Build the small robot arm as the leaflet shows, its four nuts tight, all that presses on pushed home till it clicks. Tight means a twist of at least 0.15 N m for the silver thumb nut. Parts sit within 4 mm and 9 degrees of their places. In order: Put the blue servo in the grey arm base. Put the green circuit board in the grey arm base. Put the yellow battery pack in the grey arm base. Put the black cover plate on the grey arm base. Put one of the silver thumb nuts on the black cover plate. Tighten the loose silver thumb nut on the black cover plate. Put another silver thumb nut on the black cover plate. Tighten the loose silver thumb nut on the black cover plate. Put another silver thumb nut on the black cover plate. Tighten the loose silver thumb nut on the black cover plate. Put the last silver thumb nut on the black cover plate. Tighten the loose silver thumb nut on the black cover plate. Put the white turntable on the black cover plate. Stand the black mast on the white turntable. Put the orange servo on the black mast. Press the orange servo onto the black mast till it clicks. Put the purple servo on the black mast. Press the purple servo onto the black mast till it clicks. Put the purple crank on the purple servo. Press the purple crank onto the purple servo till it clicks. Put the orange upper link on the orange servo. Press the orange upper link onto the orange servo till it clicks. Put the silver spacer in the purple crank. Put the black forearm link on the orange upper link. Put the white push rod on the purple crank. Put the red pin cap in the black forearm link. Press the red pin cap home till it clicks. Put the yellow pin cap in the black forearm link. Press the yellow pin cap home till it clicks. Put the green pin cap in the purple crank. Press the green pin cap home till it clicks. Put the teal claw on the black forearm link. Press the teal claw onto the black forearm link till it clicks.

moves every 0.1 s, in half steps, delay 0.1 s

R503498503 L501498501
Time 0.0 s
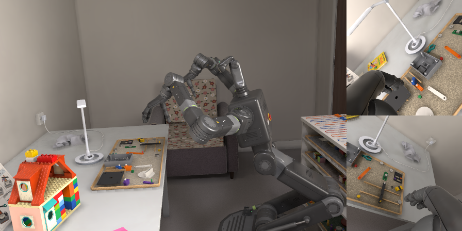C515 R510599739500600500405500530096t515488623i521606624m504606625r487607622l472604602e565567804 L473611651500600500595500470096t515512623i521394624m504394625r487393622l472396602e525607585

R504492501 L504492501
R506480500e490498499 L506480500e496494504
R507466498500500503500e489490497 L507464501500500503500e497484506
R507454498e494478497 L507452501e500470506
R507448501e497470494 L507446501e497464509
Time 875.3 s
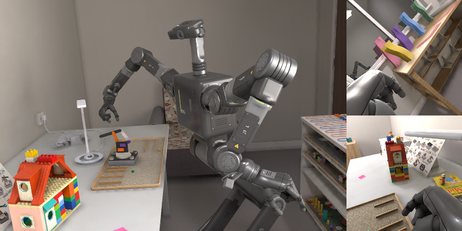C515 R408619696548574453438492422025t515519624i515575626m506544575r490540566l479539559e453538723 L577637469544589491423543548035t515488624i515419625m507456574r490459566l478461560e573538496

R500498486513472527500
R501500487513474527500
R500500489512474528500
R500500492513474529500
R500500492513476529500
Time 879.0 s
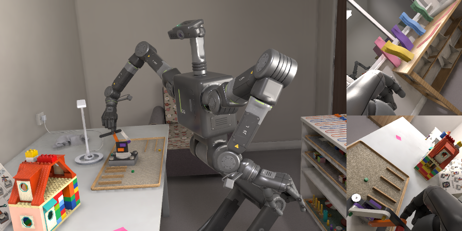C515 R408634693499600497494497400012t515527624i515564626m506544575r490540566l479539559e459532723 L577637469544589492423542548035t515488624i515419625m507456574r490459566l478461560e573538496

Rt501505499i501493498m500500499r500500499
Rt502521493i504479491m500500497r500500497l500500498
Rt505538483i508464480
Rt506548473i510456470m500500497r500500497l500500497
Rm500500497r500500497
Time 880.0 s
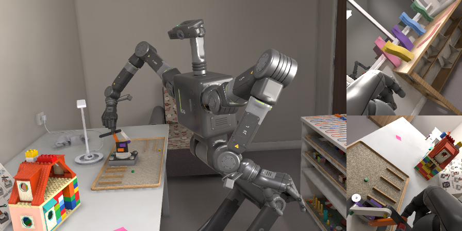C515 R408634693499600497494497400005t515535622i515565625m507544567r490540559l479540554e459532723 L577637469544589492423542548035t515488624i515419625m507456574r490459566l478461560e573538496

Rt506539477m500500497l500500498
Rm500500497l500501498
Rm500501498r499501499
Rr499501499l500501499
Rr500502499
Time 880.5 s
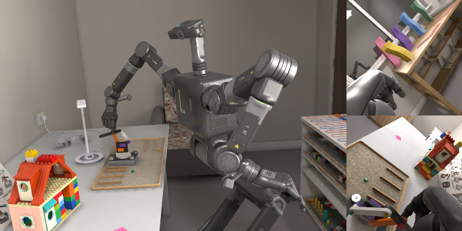C515 R408634693499600497494497400005t515535622i515565625m507545563r490541556l478541551e459532723 L577637469544589492423542548035t515488624i515419625m507456574r490459566l478461560e573538496

hold
hold
hold
hold
Rt506539478
hold
hold
hold
hold
hold
hold
hold
hold
hold
hold
hold
Rt505539478
hold
Ri512448465
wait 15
Rt504530486i509458478
Rt501511497i502484496
Rt500500499i500501500
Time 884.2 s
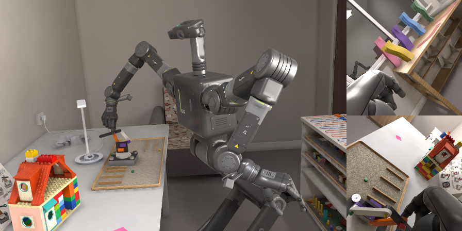C515 R408634693499600497494497400005t515535622i515565625m507545563r490543556l478541551e459532723 L577637469544589492423542548035t515488624i515419625m507456574r490459566l478461560e573538496

Rt500501499i500503500
Rt500500499i500503500
Rt500499500i500502500
Rt500493500i500505500m500500502r500499501l500499501
Rt500487501i500509500m500499505r500497503l501498503
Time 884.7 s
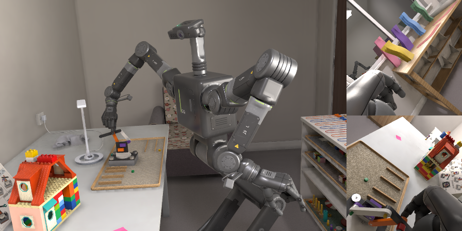C515 R408634693499600497494497400010t515531623i515568626m507545563r490543556l478541551e459532723 L577637469544589492423542548035t515488624i515419625m507456574r490459566l478461560e573538496

Rt500489501i500507500m500498507r500498506l500498505
Ri500502500m500499507r500499504
Rm499500506r500500503l500500502
Rr500500502l501500502
Rm500500502r500500502
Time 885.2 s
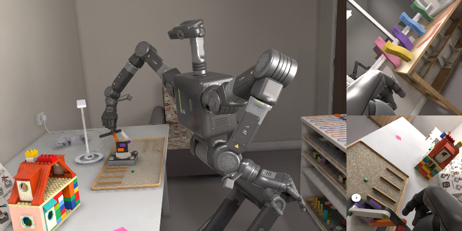C515 R408634693499600497494497400025t514519624i515576626m507543571r490540561l478539556e459532723 L577637469544589492423542548035t515488624i515419625m507456574r490459566l478461560e573538496

Rt501500501r500500502l500500502
Rr500500502l500500502
Rr500500502
R499492499
R499478499l500500501
R497466500
R499462501
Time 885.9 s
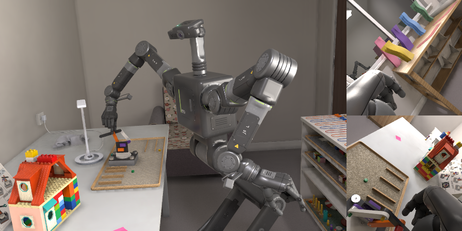C515 R408633693499600497494497400025t515519625i515575626m506543574r490540565l479539559e460531723 L577637469544589492423543548035t515488624i515419625m507456574r490459566l478461560e573538496

R499470501
R499486499
hold
hold
hold
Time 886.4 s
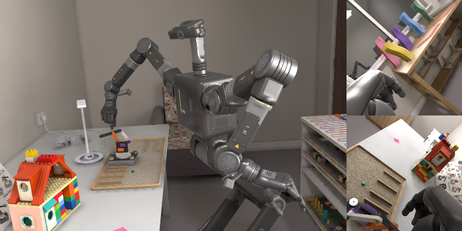C515 R408627693499600497494497400025t515519625i515575626m506543574r490540565l478539560e462527721 L577638469544589492423542548035t515488624i515419625m507456574r490459566l478461560e573538496

hold
Rt500497501i500504501
Rt500487501i500514501
Rt500477500i500524500
Rt500474498i500524497
Rt500482497i501515497
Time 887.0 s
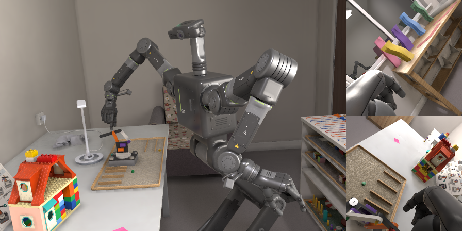C515 R408627693499600497494497400046t515506626i515590627m506543574r490540565l478539560e462527721 L577637469544589492423542548035t515488624i515419625m507456574r490459566l478461560e573538496

Rt500491498
hold
hold
R514508508500498500500t500507501i500497501
R533516515t500511501i499491501
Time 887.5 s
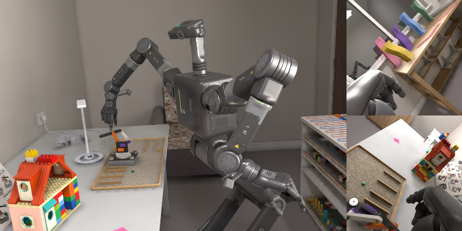C515 R408627693499600497494497400071t515488623i516605624m506543574r490540565l478539560e462527721 L577637469544589492423542548035t515488624i515419625m507456574r490459566l478461560e573538496

R556522523499498499500t500512501i500489501
R573520528499496499500t500510498i500488498
R588520532498496496500t500511492i500488490
R597522537498496496500t500513483i500487483
R597526546498496496500t501510485i501489486
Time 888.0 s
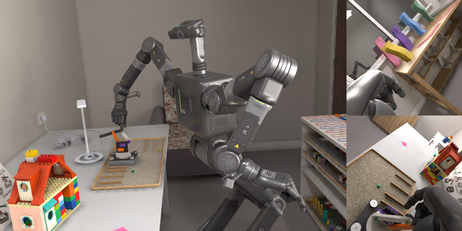C515 R424632699500600496496496400044t515506622i515587622m506543574r490540565l478539560e470526725 L577637469544589491423542548035t515488624i515419625m507456574r490459566l478461560e573538496

R593532550498494496500t500510490i501490492
R588540553498492496500t501511496i501490498
R582550556500490494500t500507499i500499499
R575560558501490496500t501511497i502491496m500500498r500500499l501500498
R571568553501488499500t500499500i500497500m500500501r500500501l501500500
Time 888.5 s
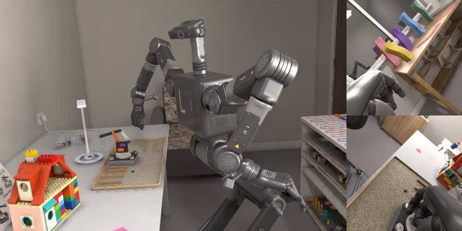C515 R446640710502600494501494400020t517522606i517571608m506543574r490540565l478539560e478528730 L577638469544589492423542548035t515488624i515419625m507456574r490459566l478461560e573538496

R563576547504484501500t500498500m500500501
R556582537506480503500t500498501i500500502l500500501
R544584526507480504500t501510497i502490496m500500498r500500498l500500499
R530576515507482504500t500501500i500500501m500501500r499500500l499500500
R514562508506488503500t500499501i499503501m500500501
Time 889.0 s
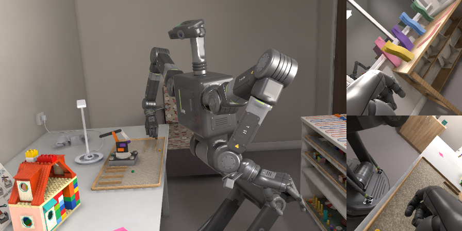C515 R463659722502600497514496401015t517525606i517567607m506543574r491540566l479539560e476541738 L577637469544589492423542548035t515488624i515419625m507456574r490459566l478461560e573538496

R504544501504494501500m500500501r500500501l500500501
R500522500
R499506499
R499498499500498500500
hold
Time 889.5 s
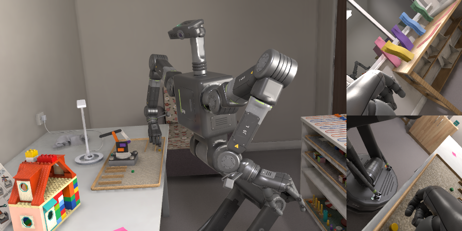C515 R466671724500600500522500402014t517526606i517568608m506543574r490540566l479539560e474549740 L577637469544589492423542548035t515488624i515419625m507456574r490459566l478461560e573538496

R499498499500500500500
R497506500
R499518501
R500524503
R500522503
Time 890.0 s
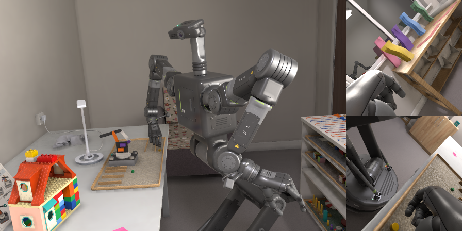C515 R466673724500600500522500402014t517526606i517568608m506543574r490540566l479539560e473551740 L577637469544589492423542548035t515488624i515419625m507456574r490459566l478461560e573538496

R499516499
R499514499
R499512499
R499510499
R499506499
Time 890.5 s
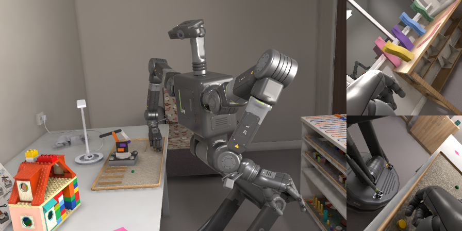C515 R466678724500600500522500402014t517526606i517568608m506543574r490540566l479539560e472555741 L577637469544589492423542548035t515488624i515419625m507456574r490459566l478461560e573538496

R500506500
hold
hold
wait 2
R499502499
Rt500503500i500497500
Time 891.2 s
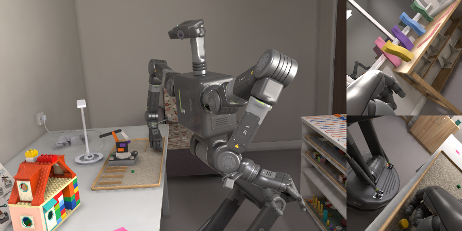C515 R466679724500600500522500402014t517526606i517568608m506543574r490540566l479539560e472556741 L577637469544589491423542548035t515488624i515419625m507456574r490459566l478461560e573538496

R499502499t501505500i501495500
hold
Ri500495500
Rt500502500i500495500
Ri501495500
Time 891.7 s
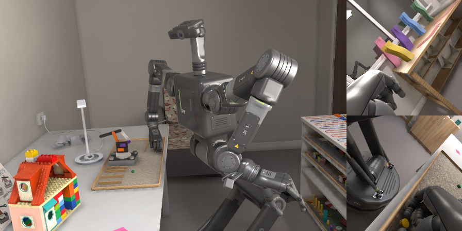C515 R466680724500600500522500402007t518531606i518562608m507543574r490540566l479539560e472557741 L577637469544589491423542548035t515488624i515419625m507456574r490459566l478461560e573538496

Rt500502500i501495500
Rt500500499i500499499
Rt500502498i500498498m500500498r500500498l500500498
Rt501505497i501496497m500500497r500500497l501500497
Ri501496498m500500497r500500497
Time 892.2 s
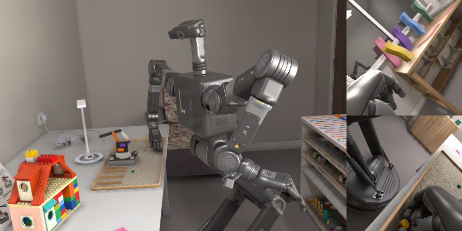C515 R466680724500600500522500402004t518532606i518559607m507543574r490540566l479539559e472557741 L577637469544589492423542548035t515488624i515419625m507456574r490459566l478461560e573538496

Ri501495498m500500497r500500497l501501497
Rt500504499m500500497r500500497
R497494500i501494498m500500497r500500497l500500498
R497488500m500500497r500500497l500500498
R499482499
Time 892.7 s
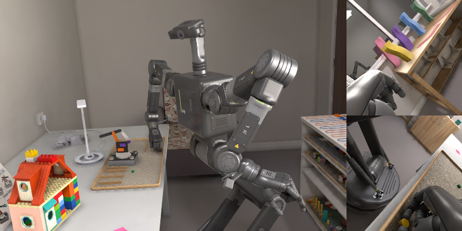C515 R466679724500600500522500402003t518533606i519559608m507543569r490540561l479540555e472557741 L577637469544589492423542548035t515488624i515419625m507456574r490459566l478461560e573538496

R500478497t500504498m500500497r500501497l500501498
R499476499
R499478499
R499484499m500501498r499501499l500501499
hold
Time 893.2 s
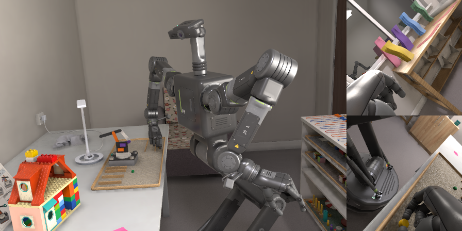C515 R466674724500600500522500402003t518533606i519558608m507544565r491541557l479541552e473552740 L577637469544589491423542548035t515488624i515419625m507456574r490459566l478461560e573538496

hold
Rm500501499r500502499l500501499
hold
R497492500497502497500
R496478502494506494500
R493466502490512490500
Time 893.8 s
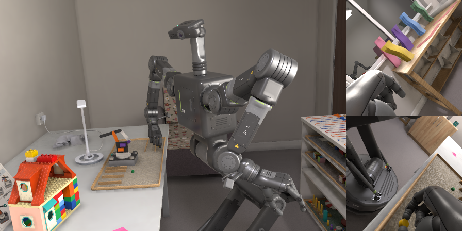C515 R466673724501600499521499402003t518533606i519558608m507545563r490543556l478542551e473551740 L577637469544589492423542548035t515488624i515419625m507456574r490459566l478461560e573538496

R489458500485518483500
R482460499481522479500
R476462499478524476500
R473468499478524476500
R472468498478524476500
